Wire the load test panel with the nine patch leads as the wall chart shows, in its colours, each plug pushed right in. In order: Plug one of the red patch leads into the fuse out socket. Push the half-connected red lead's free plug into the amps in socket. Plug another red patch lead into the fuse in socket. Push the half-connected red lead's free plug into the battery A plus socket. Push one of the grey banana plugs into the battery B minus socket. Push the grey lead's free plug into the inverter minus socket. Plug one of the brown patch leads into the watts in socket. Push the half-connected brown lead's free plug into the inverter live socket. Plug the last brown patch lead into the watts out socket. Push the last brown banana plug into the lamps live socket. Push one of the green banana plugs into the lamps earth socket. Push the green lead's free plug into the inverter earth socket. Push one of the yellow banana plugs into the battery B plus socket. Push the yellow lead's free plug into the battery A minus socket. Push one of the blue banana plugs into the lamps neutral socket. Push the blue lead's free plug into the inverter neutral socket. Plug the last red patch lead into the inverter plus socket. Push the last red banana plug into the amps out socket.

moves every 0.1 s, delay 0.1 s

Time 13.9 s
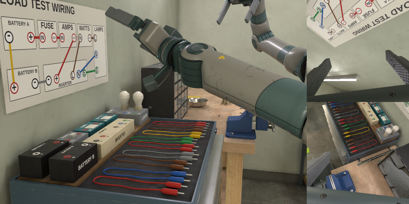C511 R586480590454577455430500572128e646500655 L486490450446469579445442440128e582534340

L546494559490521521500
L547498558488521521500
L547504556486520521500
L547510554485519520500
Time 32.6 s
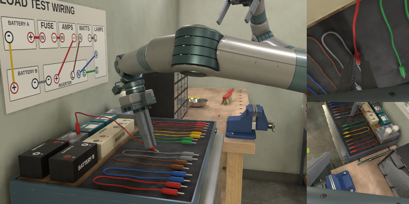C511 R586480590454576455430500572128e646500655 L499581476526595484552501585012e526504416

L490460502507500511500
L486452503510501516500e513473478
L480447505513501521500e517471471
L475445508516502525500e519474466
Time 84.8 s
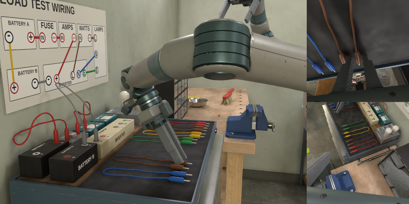C511 R586480590454576455430500572128e646500655 L521583449547586481536501593022e534503392

hold
hold
L501499499500500500479
hold
hold
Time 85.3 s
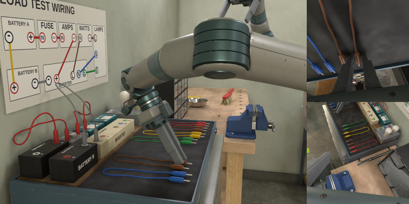C511 R586480590454576455430500572128e646500655 L521583449547586481536501593012e534503393

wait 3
L501496499
L500491500
L499484505501501503500
L498479512503502506500
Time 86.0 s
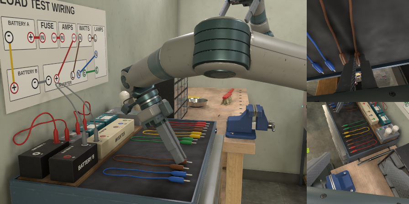C511 R586480590454576455430500572128e646500655 L520581449547586481536501593012e534502393

L496474523505503512500
L493471534507504517500
L489471546510506522500
L486472554512507526500e504474512
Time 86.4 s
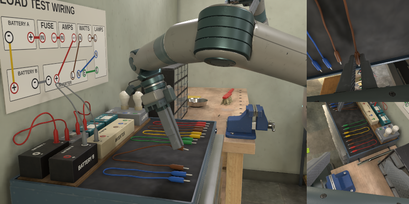C511 R586480590454577455430500572128e646500655 L518573458533593485539501592012e536497393

L481475558515508528500e504476512
L475476558516508529500
L466478555517508529500
L458480552518508529500
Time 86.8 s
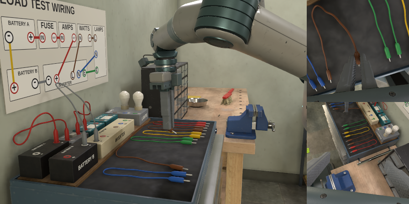C511 R586480590454576455430500572128e646500655 L511565477500600499548501588012e537488397

L448483548519508529500
L442486544520508529500e497510497
L438489541520508529500e495517495
L438491540521508528500e493524495
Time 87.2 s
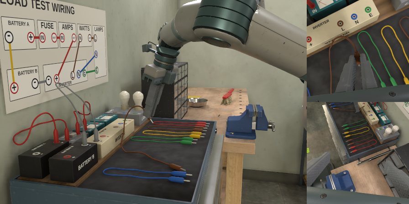C511 R586480590454576455430500572128e646500655 L493559494468593521556500583012e537488398

L438493540521509528500e491531495
L438494540521508527500
L440496539520507524500
L444499536518506521500
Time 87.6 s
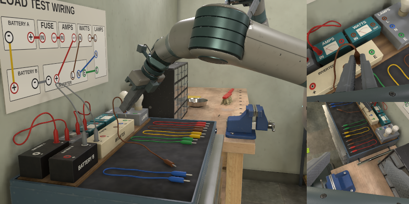C511 R586480590454576455430500572128e646500655 L472557509446571544563500577012e534496397

L451502531514505516500e486539514
L460506525511504512500e488533516
L471508518
L481510512504501504500
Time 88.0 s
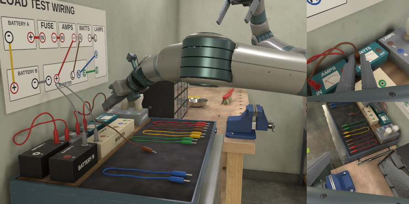C511 R586480590454577455430500572128e646500655 L456558520438553558568500573012e529508401

L489508506
L494507502
hold
hold
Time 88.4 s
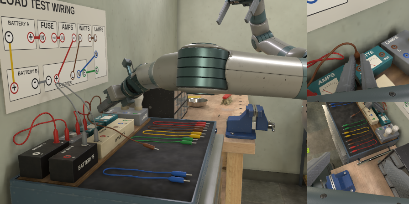C511 R586480590454576455430500572128e646500655 L452560522437550559568500573012e527513405

hold
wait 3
L501500498
hold
hold
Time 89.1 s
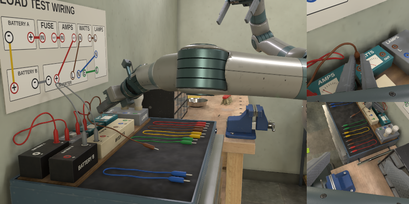C511 R586480590454576455430500572128e646500655 L452561522437550559568500573012e527514405

hold
L501500499
L501502499
L501506499
L501509499
L501511499
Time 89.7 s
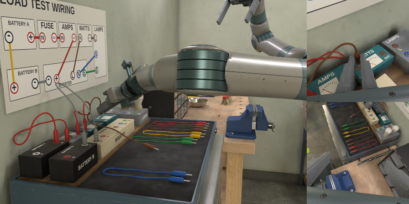C511 R586480590454576455430500572128e646500655 L452562522437550559568500573012e527515405

L500512499
L501513499
L501515498e498507504
L501514499e498505505
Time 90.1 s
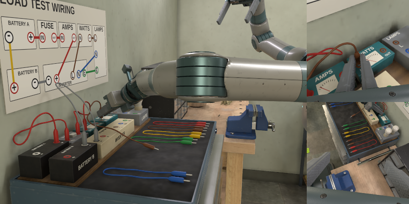C511 R587480590454576455430500572128e646500655 L452565522437550559568500573012e527518405

L501514499499500499500e498505505
hold
L500509499
L501503499
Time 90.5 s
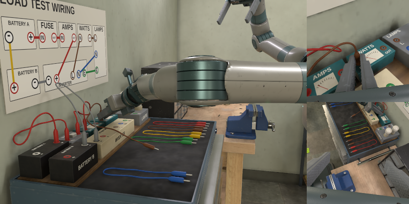C511 R587480590454576455430500572128e646500655 L452567522436549559568500573012e527520405

L501498499
L501497499
hold
hold
